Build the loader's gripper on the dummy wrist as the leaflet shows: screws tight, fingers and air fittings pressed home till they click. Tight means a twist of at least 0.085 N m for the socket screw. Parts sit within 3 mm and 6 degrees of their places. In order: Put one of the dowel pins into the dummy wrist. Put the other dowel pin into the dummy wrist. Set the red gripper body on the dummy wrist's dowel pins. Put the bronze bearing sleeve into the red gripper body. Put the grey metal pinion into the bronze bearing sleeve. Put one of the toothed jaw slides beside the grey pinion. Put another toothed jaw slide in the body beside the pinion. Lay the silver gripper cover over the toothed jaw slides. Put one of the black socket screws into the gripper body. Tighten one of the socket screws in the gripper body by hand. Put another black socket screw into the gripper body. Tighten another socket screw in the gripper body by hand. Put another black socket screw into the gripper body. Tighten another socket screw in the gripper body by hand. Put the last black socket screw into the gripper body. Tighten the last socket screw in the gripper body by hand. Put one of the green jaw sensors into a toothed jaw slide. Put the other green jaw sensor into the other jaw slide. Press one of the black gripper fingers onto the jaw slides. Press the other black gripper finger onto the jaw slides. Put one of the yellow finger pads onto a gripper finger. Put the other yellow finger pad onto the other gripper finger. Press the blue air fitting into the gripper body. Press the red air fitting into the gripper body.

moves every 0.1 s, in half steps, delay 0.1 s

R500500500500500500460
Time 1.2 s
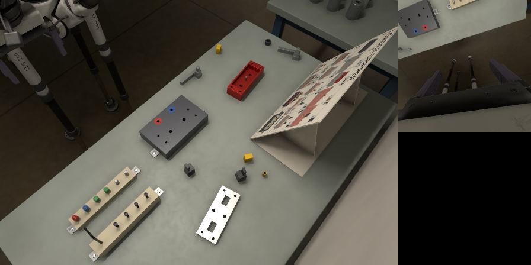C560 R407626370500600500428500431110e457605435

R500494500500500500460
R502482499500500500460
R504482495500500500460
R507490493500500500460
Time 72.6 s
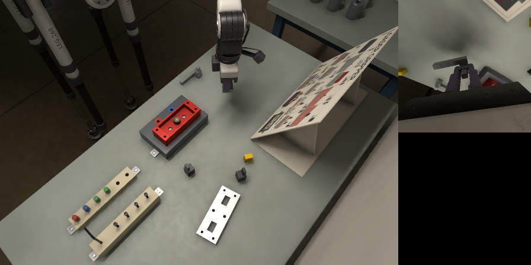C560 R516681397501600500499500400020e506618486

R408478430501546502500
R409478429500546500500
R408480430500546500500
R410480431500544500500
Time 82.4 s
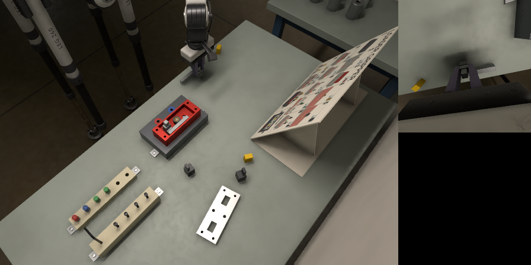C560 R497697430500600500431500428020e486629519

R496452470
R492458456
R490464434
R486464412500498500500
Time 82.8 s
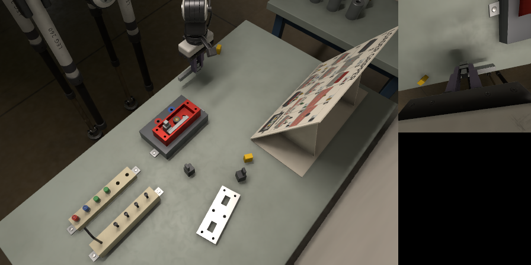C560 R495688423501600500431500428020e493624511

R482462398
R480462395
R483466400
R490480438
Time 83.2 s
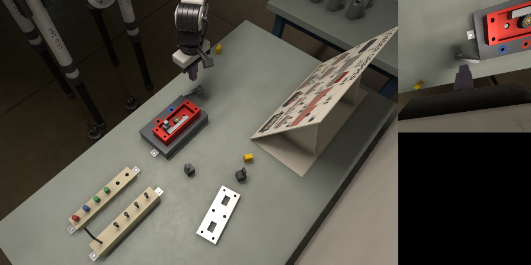C560 R492681403500600500431500427000e505620489

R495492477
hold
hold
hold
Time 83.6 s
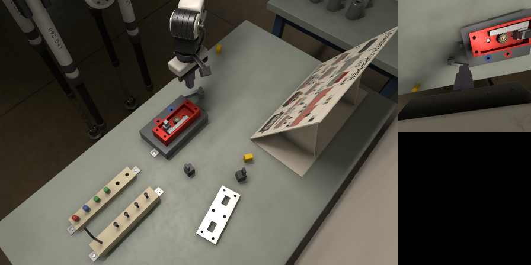C560 R491679398500600500431500427000e506619486

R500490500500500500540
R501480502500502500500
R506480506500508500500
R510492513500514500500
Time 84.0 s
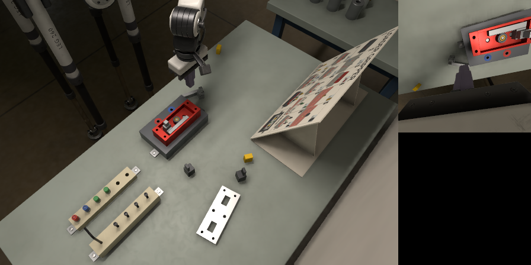C560 R491677398500600500430500428002e506618487

R518512522500526500500
R523530530500536500500
R527540533501540502500
R526538531500538500500
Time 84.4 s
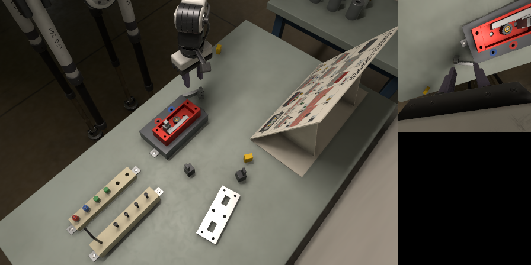C560 R495680402500600500418500443040e504622493

R520530525500530500500
R513520518500522500500
R508510509
hold
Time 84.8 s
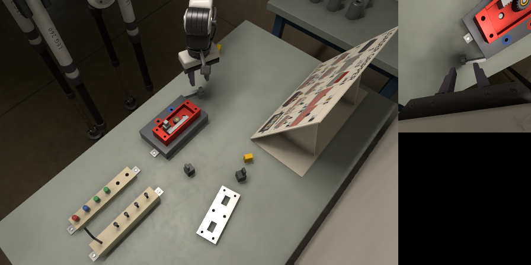C560 R498685407500600500409500459040e502625497

hold
hold
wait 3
R500514500
R499528498
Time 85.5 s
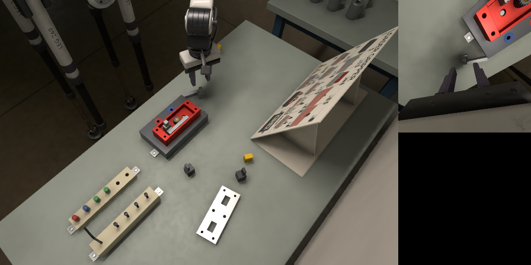C560 R499686407500600500408500460040e502626497

R497542499
R497546499
R500546500
R500542500
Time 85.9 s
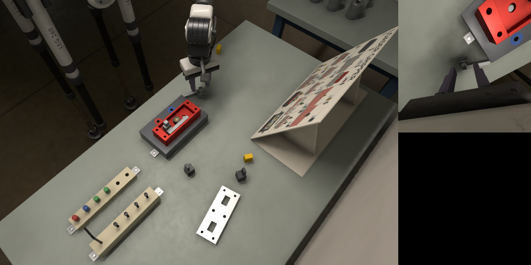C560 R498694407500600500408500460040e502629497

R500536500
R500530500
R500518500
hold
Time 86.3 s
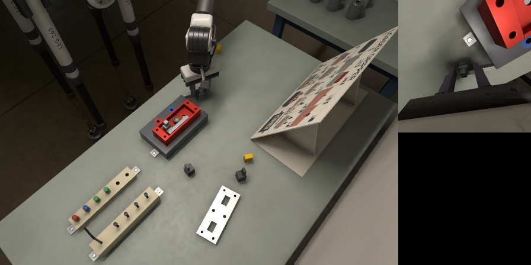C560 R499701407500600500408500460040e503633496

R500500500500502500500
R501500502500502500460
hold
R500500500
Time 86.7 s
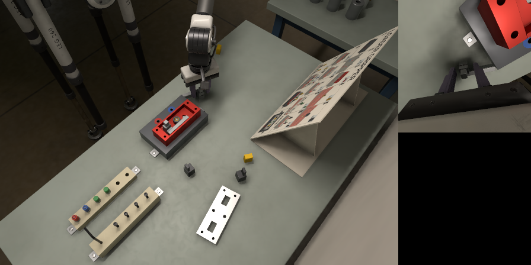C560 R499701407500600500408500461040e503633497

hold
hold
hold
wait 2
R500486500
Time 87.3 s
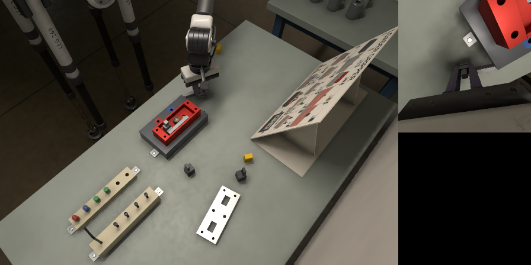C560 R499701407500600500408500461020e503633497

R500470500
R499446498500498500500
R500430496
R497428488500494500500
